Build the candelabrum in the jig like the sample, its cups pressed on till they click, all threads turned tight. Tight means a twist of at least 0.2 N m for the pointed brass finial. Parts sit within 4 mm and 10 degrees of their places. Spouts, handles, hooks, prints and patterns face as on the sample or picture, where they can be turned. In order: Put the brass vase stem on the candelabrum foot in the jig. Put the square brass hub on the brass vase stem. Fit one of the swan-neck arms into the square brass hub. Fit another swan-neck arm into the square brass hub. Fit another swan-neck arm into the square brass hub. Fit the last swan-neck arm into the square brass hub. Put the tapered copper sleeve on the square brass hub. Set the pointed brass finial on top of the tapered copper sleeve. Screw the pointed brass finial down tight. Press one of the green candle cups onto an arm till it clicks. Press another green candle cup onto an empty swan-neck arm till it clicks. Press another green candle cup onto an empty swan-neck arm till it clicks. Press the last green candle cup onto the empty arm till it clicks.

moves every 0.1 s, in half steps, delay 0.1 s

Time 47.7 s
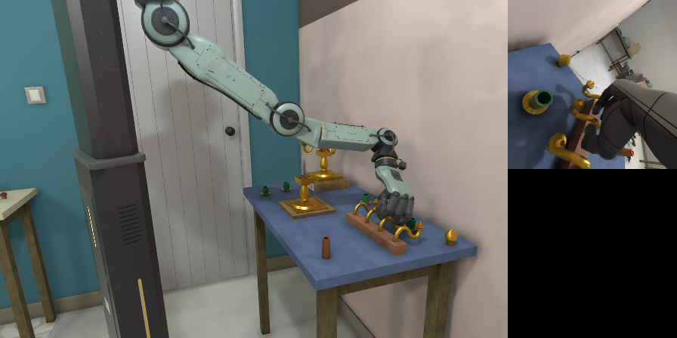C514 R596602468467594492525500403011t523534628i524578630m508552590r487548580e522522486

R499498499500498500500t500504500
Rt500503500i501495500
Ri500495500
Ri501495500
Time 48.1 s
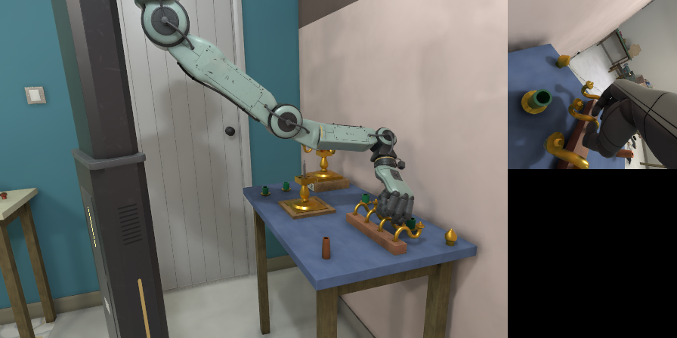C514 R596602468468594491527500404004t522539628i524573630m508552590r487548580e521524486

Rt500502500i501495500
Rt500503500i501495500
Rt500499500i500499500
Rt501507497i501493496m500500498r500500498
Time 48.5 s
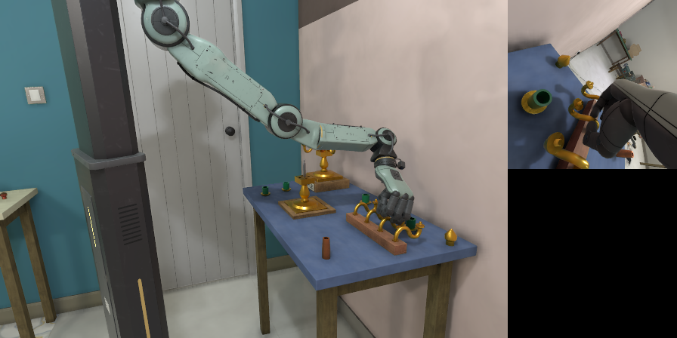C514 R596602468468594491527500404000t522540629i525567631m508552590r487548580e521524486

Rt502516492i503486491m500499496r500500496
Rt503522488i504481487
Rm500500496r500500496
Rt503521488i505480487m500500496r500500497
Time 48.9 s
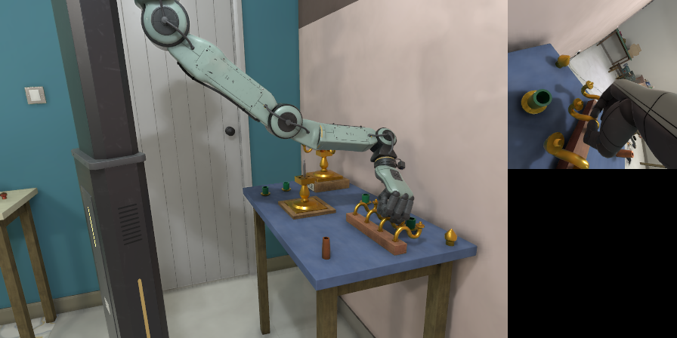C514 R596602468468594491527500404000t523543628i525566630m508552586r487548576e521524486

R501496501m500500496r500500497
R499480501m500500496r500500497
R500460503500498500500t503521488m500500496r500501497
R493454510500490500500
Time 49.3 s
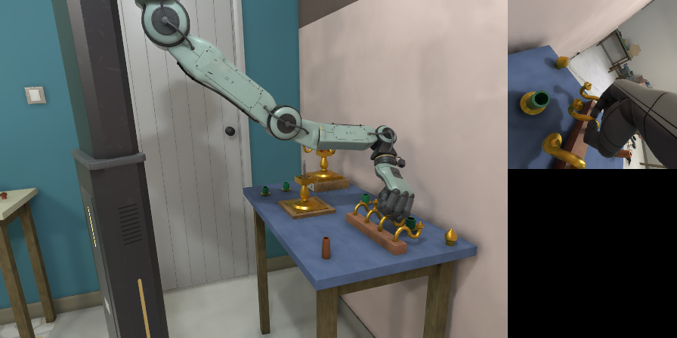C514 R596598468468594491527500404000t522543628i525565630m508552580r487549572e519526486

R485456519500480500500m500500497r500501497
R481460523499474501500
R478464529499466501500m500501498r500501498
R473472533500460503500
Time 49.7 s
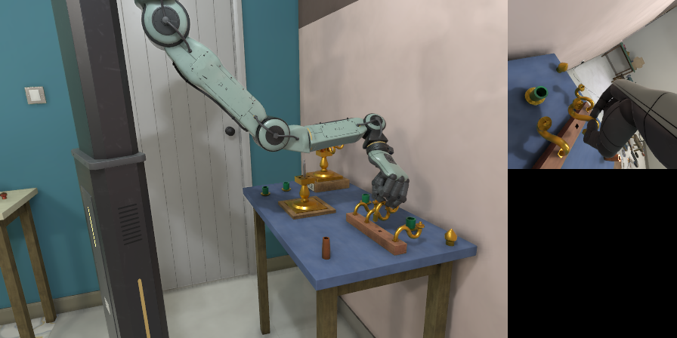C514 R593589472470594485542499409000t522543628i525565631m508552578r487550569e511533487

R469476537500454503500m500502499r499502499
R466476540500450500500
R464478541500450500500
R463480540499450501500
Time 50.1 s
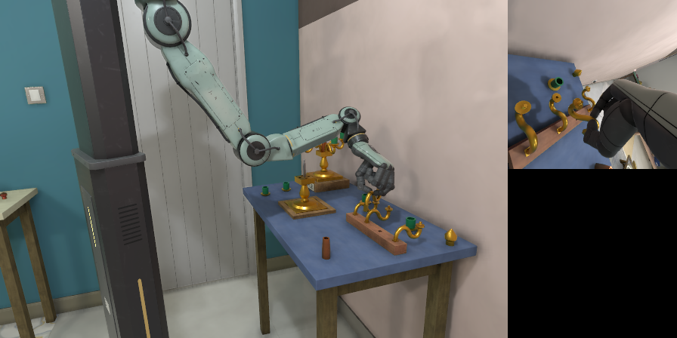C514 R586584480477594475572499431000t522543628i525565631m508554576r486552568e496543487

R463480540499450501500
R463482540501450501500
R463482540501450501500
R462482538500450500500
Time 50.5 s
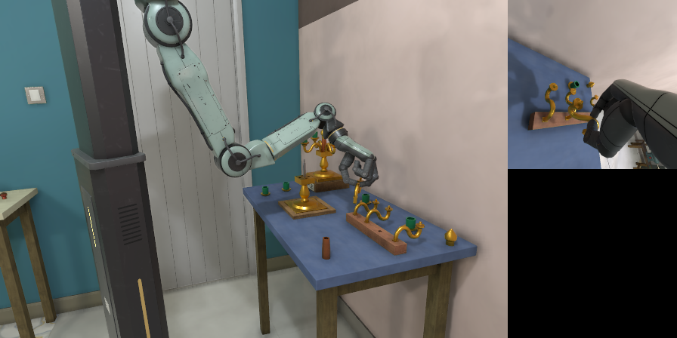C514 R578579488488594467593500464000t522543628i525565631m508554576r486552568e481551485

R462484535500450500500
R460484537501450501500
R460484537501450501500
R462484535503450500500
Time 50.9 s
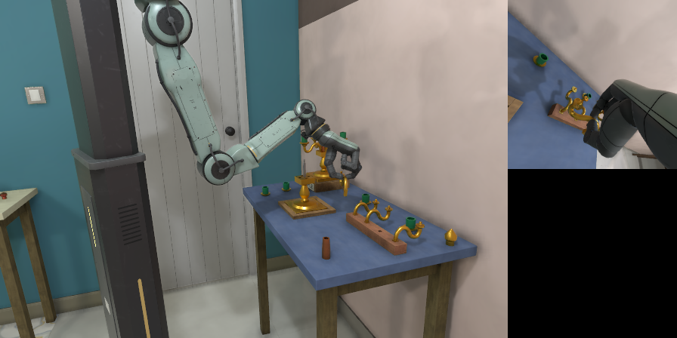C514 R570575497501594465600499502000t522543628i525565631m508554576r486552568e468555481

R460486534503450500500
R460486534501450501500
R462486532503450503500
R462488532503450503500
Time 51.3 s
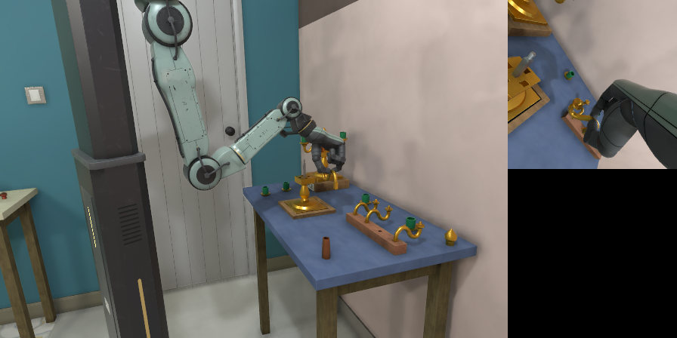C514 R561572505515594468591499541000t522543628i525565631m508554576r486552568e458557477

R461488531503450503500
R461488531503450503500
R461488531503450503500
R462488532503450503500
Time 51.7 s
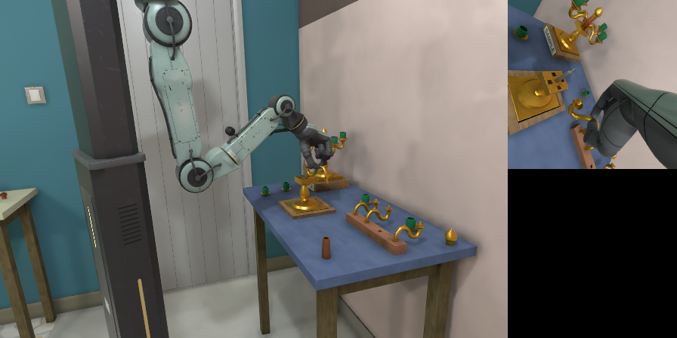C514 R553569512525594477569499572000t522543628i525565631m508554576r486552568e453558475

R462490532501450504500
R462492532501450504500
R462492532501450504500
R463494531501448504500
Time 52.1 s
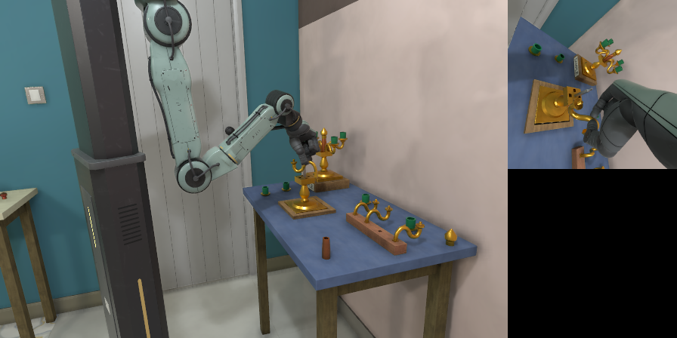C514 R544566520531594488536500593000t522543628i525565631m508554576r486552568e452558474

R465494533501448504500
R466496534501450504500
R469500534501452504500
R472506534500454506500
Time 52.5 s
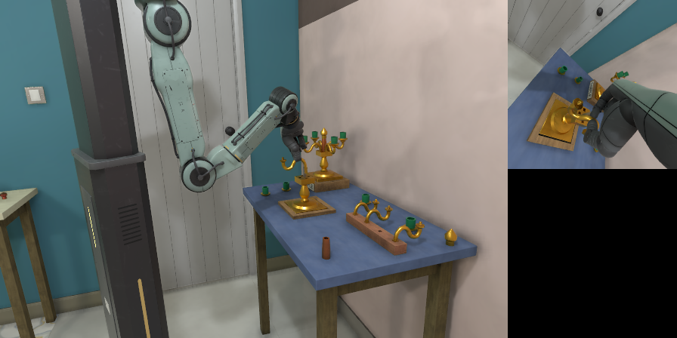C514 R536565528532595501498500600000t522543628i525565631m508554576r486552568e455558475

R482512533498462504500
R492516529500474503500
R498516521500486503500
R501512510500494503500
